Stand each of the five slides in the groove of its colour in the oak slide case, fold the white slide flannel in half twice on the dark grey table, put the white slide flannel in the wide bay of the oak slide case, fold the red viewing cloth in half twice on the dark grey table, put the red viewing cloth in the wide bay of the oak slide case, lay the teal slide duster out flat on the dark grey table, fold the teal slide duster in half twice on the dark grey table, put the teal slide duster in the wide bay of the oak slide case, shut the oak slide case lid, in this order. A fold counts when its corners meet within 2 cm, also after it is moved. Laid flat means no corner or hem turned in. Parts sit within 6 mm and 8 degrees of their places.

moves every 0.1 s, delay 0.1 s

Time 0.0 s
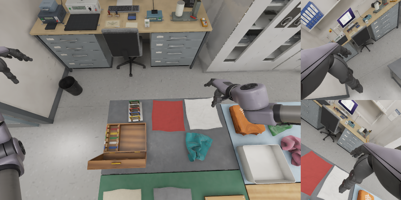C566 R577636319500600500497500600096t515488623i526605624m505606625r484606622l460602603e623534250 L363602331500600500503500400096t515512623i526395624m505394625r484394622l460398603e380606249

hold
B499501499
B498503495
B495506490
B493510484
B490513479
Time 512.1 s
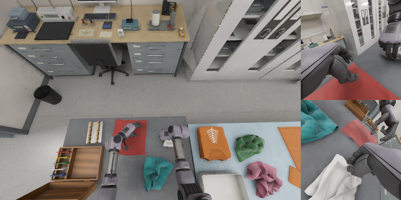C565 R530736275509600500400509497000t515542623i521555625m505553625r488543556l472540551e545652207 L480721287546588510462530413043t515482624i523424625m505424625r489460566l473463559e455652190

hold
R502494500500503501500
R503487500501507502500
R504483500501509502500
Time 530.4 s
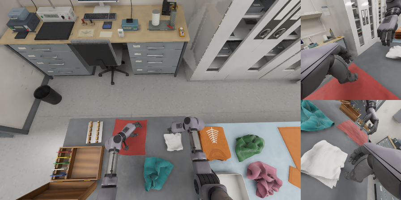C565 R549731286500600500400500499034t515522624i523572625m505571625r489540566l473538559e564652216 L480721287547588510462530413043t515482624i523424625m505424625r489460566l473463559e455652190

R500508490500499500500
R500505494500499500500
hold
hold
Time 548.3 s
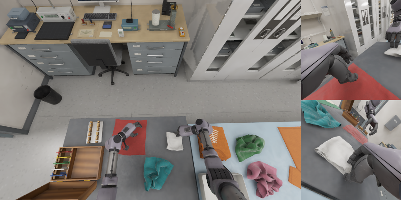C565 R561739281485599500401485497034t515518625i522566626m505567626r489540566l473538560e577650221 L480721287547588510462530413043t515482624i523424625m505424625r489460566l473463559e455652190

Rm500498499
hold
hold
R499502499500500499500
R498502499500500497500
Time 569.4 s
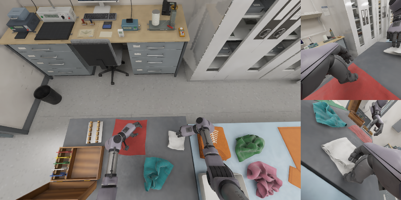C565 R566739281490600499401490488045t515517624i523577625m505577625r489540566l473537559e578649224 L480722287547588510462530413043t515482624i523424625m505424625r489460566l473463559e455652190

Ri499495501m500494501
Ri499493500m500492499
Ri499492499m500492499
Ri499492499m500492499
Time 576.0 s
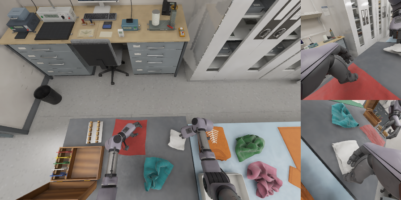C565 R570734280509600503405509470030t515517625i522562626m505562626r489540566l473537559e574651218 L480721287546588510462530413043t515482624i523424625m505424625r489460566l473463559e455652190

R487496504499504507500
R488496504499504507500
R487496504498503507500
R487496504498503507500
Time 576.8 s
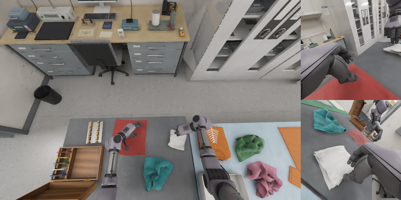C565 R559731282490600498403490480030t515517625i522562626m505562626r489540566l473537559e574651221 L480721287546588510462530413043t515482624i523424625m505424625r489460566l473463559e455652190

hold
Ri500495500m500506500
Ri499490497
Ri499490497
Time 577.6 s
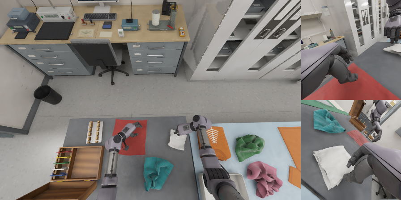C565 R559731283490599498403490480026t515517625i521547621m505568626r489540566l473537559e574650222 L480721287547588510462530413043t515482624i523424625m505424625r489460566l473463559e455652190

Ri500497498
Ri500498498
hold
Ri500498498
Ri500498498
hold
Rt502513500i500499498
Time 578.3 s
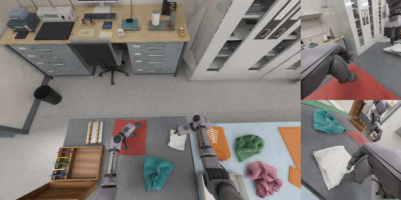C565 R559731283490599498403490480022t515517625i520539615m505568626r489540566l473537559e574650222 L480721287547588510462530413043t515482624i523424625m505424625r489460566l473463559e455652190

Rt501510501i500499498
Rt501510501i500499498
Rt502512500i500498498
Ri500498497
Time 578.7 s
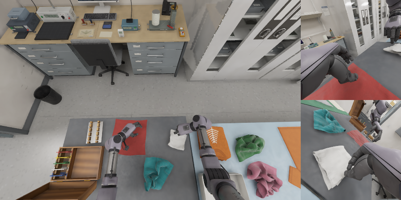C565 R559731283490599498403490480010t516528626i520537613m505568626r489540566l473537559e574650222 L480721287547588510462530413043t515482624i523424625m505424625r489460566l473463559e455652190

hold
hold
Ri500496496
hold
Ri500495496
Ri500495495
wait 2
Rt499493499i500494495
hold
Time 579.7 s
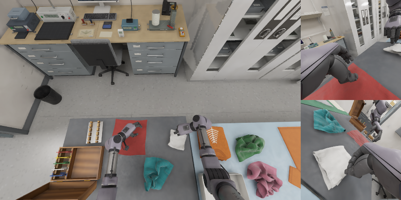C565 R559731283490599498403490480007t517531626i520539612m505568626r489540566l473537559e574650222 L480721287547588510462530413043t515482624i523424625m505424625r489460566l473463559e455652190

Rt499492499i500495495
Ri500498497
Rt500498499i500499497
Ri500499497
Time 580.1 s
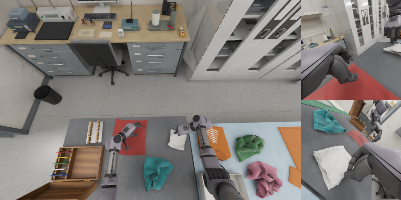C565 R559731283490599498403490480013t516523625i520533606m505568626r489540566l473537559e574650222 L480721287547588510462530413043t515482624i523424625m505424625r489460566l473463559e455652190

Ri500499497
Ri500499497
Ri500499497
Ri500499497
Ri500499497
Ri500499497
Ri500500497
Ri500499497
Ri500500497
Ri500500497
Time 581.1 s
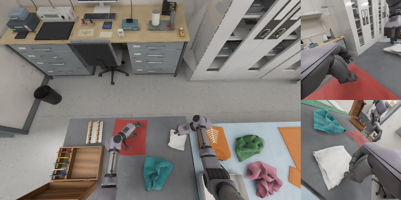C565 R559731283490599498403490480012t516522624i520530595m505568626r489540566l473537559e574650222 L480721287547588510462530413043t515482624i523424625m505424625r489460566l473463559e455652190

Ri500500497
Ri500500497
Ri500500497
Ri500500497
Ri500500497
Ri500500497
Ri500500497
Ri500500497
Ri500500497
Rt501507500i500501497
Rt501507502i500501497
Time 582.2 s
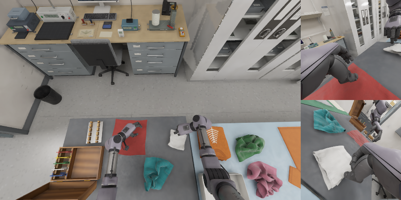C565 R559731283490599498403490480012t516522624i520531585m505568626r489540566l473537559e574650222 L480721287547588510462530413043t515482624i523424625m505424625r489460566l473463559e455652190

Rt501507501i500501497
Rt501510500i500501497
Rt502511499i500500497
Ri500500496
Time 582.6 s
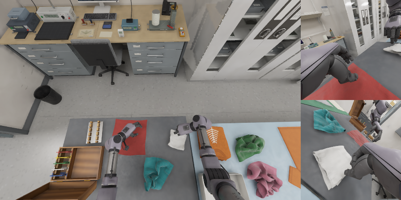C565 R559731283490599498403490480005t517530626i520533581m505568626r489540566l473537559e574650222 L480721287547588510462530413043t515482624i523424625m505424625r489460566l473463559e455652190

Ri500499495
Ri500499495
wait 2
Rm500496500
hold
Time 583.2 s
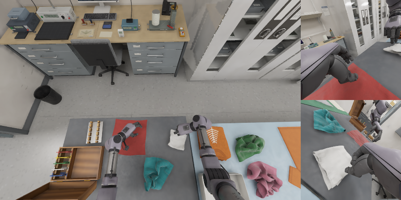C565 R559731283490599498403490480001t518536625i521535578m505568626r489540566l473537559e574650222 L480721287547588510462530413043t515482624i523424625m505424625r489460566l473463559e455652190

hold
hold
hold
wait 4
R503501500498505500500
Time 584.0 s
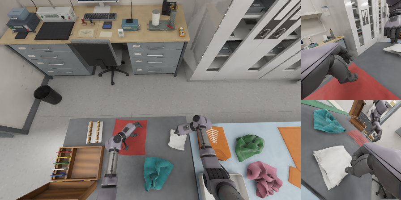C565 R559731283490599498403490480000t518536625i521535578m505564626r489540566l473537559e574650222 L480721287547588510462530413043t515482624i523424625m505424625r489460566l473463559e455652190

R507503500496510499500
R509503499495512499500
R508503499495512499500
R508503499496512499500
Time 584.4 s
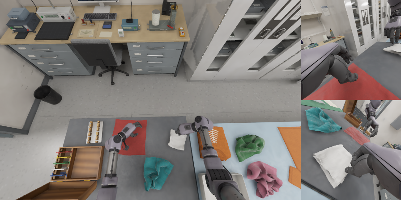C565 R562732282490599494401490494000t518536625i521535578m505564626r489540566l473537559e576650221 L480721287547588510462530413043t515482624i523424625m505424625r489460566l473463559e455652190

R509504500496511499500
R509504500496511499500
R508503501496512499500
R508503499495512499500
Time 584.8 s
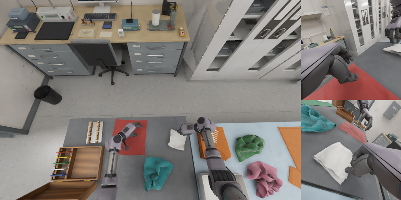C565 R565734282491599489401492512000t518536625i521535578m505564626r489540566l473537559e579650220 L480721287547588510462530413043t515482624i523424625m505424625r489460566l473463559e455652190

R508503499495511499500
R508503500496511499500
R509503500496512499500
R509504499495512499500
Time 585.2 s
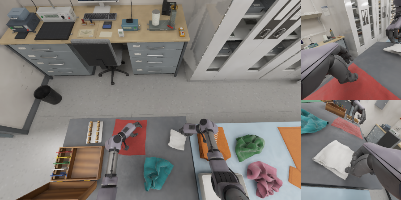C565 R569735282490598484405495530000t518536625i521535578m505564626r489540566l473537559e582649219 L480721287547588510462530413043t515482624i523424625m505424625r489460566l473463559e455652190

R509504499495511499500
R508503500496511499500
R508503500496511499500
R505502499497507499500
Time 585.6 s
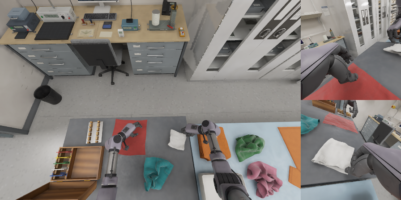C565 R573737281488597479411499546000t518536625i521535578m505564626r489540566l473537559e584649217 L480721287547588510462530413043t515482624i523424625m505424625r489460566l473463559e455652190

hold
hold
R500502501
R500504501
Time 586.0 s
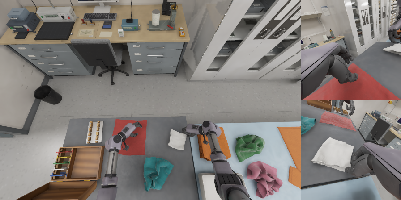C565 R573737281487597477413500549000t518536625i521535578m505564626r489540566l473537559e585649217 L480721287547588510462530413043t515482624i523424625m505424625r489460566l473463559e455652190

R500504501
R500504500
R500504500
R500504500
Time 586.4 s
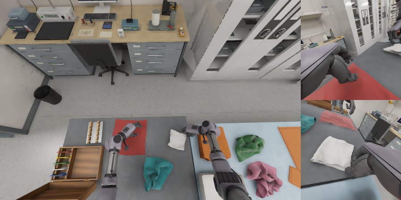C565 R573739281487597477413500549000t518536625i521535578m505564626r489540566l473537559e584649218 L480721287547588510462530413043t515482624i523424625m505424625r489460566l473463559e455652190

R500503500
R500503500
hold
hold
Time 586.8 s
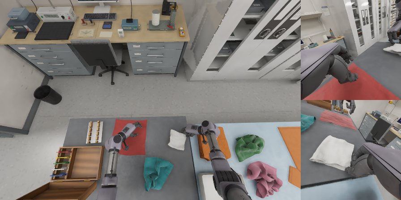C565 R573740282487597478413500549000t518536625i521535578m505562625r489540566l473537559e584649220 L480721287547588510462530413043t515482624i523424625m505424625r489460566l473463559e455652190

Rm500503501
Rm500504502
Rm500495501
hold
Rm500495500
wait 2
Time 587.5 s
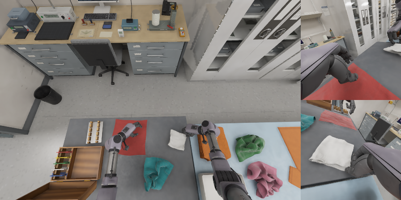C565 R573740282487597478413500549000t518536625i521535578m505558625r489540566l473537559e584649220 L480721287546588510462530413043t515482624i523424625m505424625r489460566l473463559e455652190

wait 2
Rm500499500
Rm500498500
Rm500498500
Rm500497500
hold
Rm500497500
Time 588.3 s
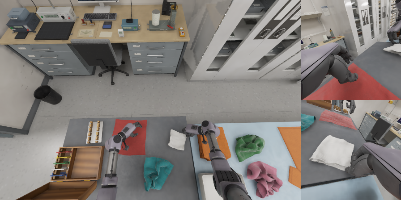C565 R573740282487597478413500549000t518536625i521535578m505555624r489540566l473537559e584649220 L480721287547588510462530413043t515482624i523424625m505424625r489460566l473463559e455652190

hold
R500498499m500497500
R500495499
R500493500m500498500
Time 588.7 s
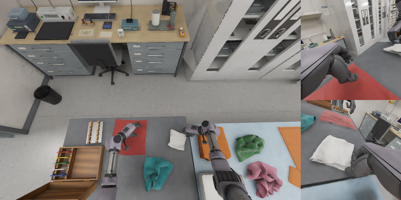C565 R573740281487597477413500549000t518536625i521535578m505551624r489540566l473537559e584649219 L480721287547588510462530413043t515482624i523424625m505424625r489460566l473463559e455652190

R500493501501499500500
R497494500502495501500
R493496500503491501500
R491497501504489501500
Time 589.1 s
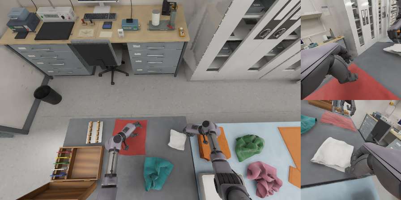C565 R573737281488597479411499546000t518536625i521535578m505549624r489540566l473537559e584649217 L480721287547588510462530413043t515482624i523424625m505424625r489460566l473463559e455652190

R491496501505488501500
R491496501505488501500
R491497501504489501500
R491497501504489501500
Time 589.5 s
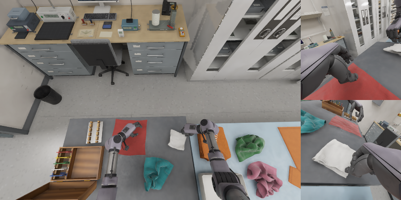C565 R569735282490598483405495530000t518536625i521535578m505549624r489540566l473537559e582649219 L480721287547588510462530413043t515482624i523424625m505424625r489460566l473463559e455652190

R492496501505488501500
R492496501505488501500
R492497501504489501500
R492497501504489501500
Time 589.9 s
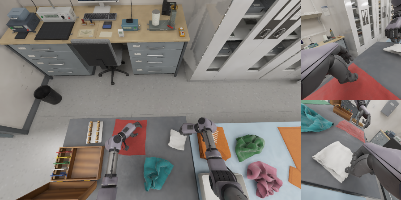C565 R566734283491599489401492513000t518536625i521535578m505549624r489540566l473537559e580650220 L480721287547588510462530413043t515482624i523424625m505424625r489460566l473463559e455652190

R492497501504488501500
R491496500504488501500
R491496500505489501500
R492497501505489501500
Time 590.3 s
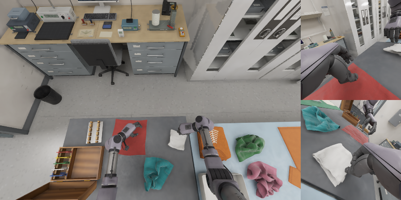C565 R562732283491599493401491495000t518536625i521535578m505549624r489540566l473537559e576650222 L480721287546588510462530413043t515482624i523424625m505424625r489460566l473463559e455652190

R493497501504489501500
R495498501502493501500
hold
hold
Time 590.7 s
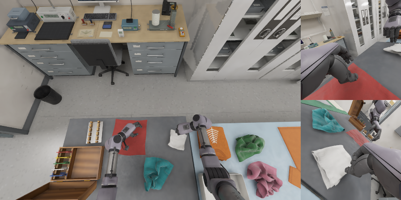C565 R559731284490599498403490480000t518536625i521535578m505549624r489540566l473537559e574650223 L480721287546588510462530413043t515482624i523424625m505424625r489460566l473463559e455652190

hold
Rm500506500
Rm500505500
Rm500505500
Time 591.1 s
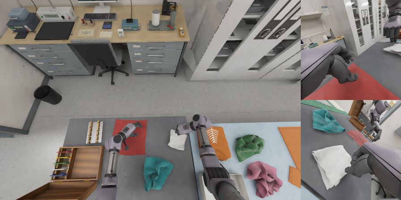C565 R559731283490599498403490480000t518536625i521535578m505552624r489540566l473537559e574650223 L480721287547588510462530413043t515482624i523424625m505424625r489460566l473463559e455652190

Rm500506500
Rm500506501
Rm500507501
Rm500506501
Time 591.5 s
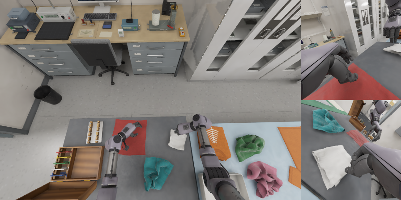C565 R559731283490599498403490480000t518536625i521535578m505559624r489540566l473537559e574650223 L480721287547588510462530413043t515482624i523424625m505424625r489460566l473463559e455652190

hold
hold
R503501500498505500500
R507503499496510499500
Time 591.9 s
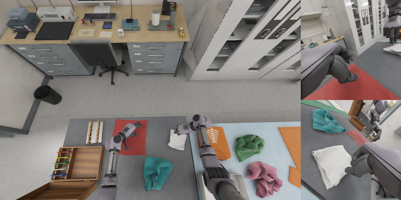C565 R559731283490599498402489481000t518536625i521535578m505564625r489540566l473537559e574650223 L480721287546588510462530413043t515482624i523424625m505424625r489460566l473463559e455652190

R509503499496511499500
R509503499496511499500
R509503499495512499500
R509504499495512499500
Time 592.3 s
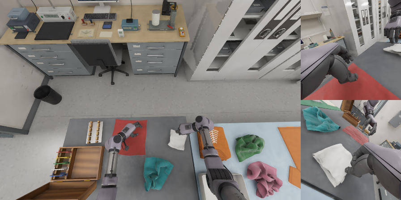C565 R563733283491599492400490498000t518536625i521535578m505565625r489540566l473537559e577650221 L480721287547588510462530413043t515482624i523424625m505424625r489460566l473463559e455652190

R508503499496511499500
R508503499496511499500
R509504498496511499500
R509504499495511499500
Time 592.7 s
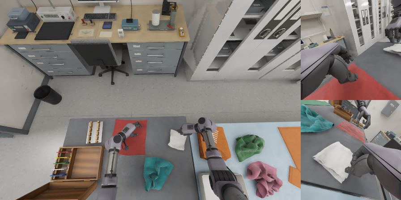C565 R566734282490599488401492514000t518536625i521535578m505565625r489540566l473537559e580649220 L480721287547588510462530413043t515482624i523424625m505424625r489460566l473463559e455652190

R509503499495512499500
R508503500496511499500
R508503499496511499500
R508503499495511499500
